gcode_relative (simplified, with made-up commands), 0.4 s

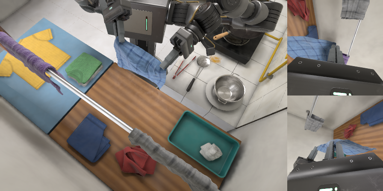R 443 44 1247, 85 30 -44, -9 -73 -68, 8. L 518 220 1245, 78 -51 -35, 24 -28 93, 2. Base. Camera 841 224 1751, -37 -9 -93, -22 98 -1

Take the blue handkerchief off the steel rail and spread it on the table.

T1 G91 G1 X-3.2 Y1.3 Z-69.6 A5.5 B10.3 C1.1 S5.1
T2 G91 G1 X-5.0 Y1.5 Z-69.1 A3.2 B7.0 C0.1 S0.0
